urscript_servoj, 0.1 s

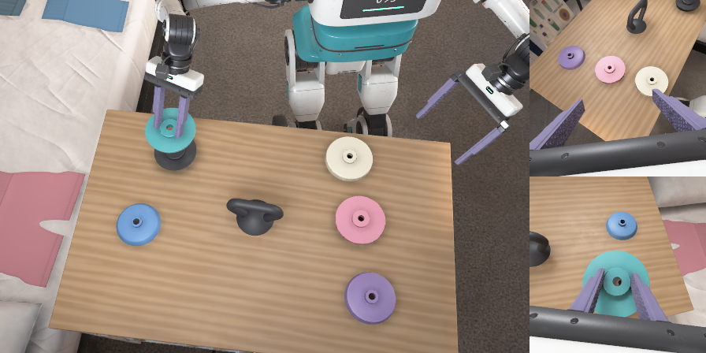R joints -37 60 68 130 -115 101 36, 332 -550 165, 44 -27 -85, -52 -85 0, 50. L joints 67 35 -35 113 -96 100 2, 466 88 241, 25 -52 -82, -90 -44 0, 128. Torso joints 307. Camera 920 -370 1229, -37 4 -93, 11 99 0
servoj([-0.6407, 1.0463, 1.1809, 2.2626, -2.0109, 1.7637, 0.6307]) # right
rq_move(155) # right
servoj([1.1659, 0.6137, -0.6053, 1.9647, -1.6690, 1.7369, 0.0275]) # left
rq_move(0) # left
set_torso([0.307])

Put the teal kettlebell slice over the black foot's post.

servoj([-0.6403, 1.0355, 1.1900, 2.2608, -2.0348, 1.7699, 0.6497]) # right
rq_move(175) # right
servoj([1.1626, 0.6173, -0.6027, 1.9683, -1.6676, 1.7357, 0.0266]) # left
